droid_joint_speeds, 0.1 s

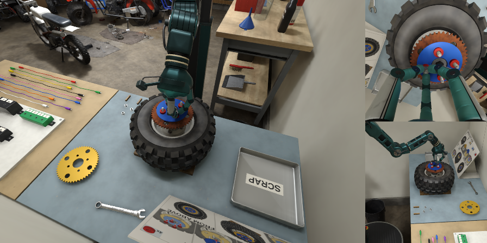R joints -11 28 83 -10 -73 -166, 592 77 219, 0 0 -100, -100 6 0, 10, tips 0 -14 153, 11 6 152, -12 7 153. Torso joints 835. Base. Camera 953 174 615, -63 -13 -77, -22 98 1

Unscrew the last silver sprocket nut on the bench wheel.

[-0.15, 0.08, -0.13, -0.73, -0.21, 1.13, 0.92, 0.000, -0.010, 0.001, 0.019, 0.015, -0.006, -0.019, 0.015, -0.006, 0.000, 0.000, 0.000, 0.00]
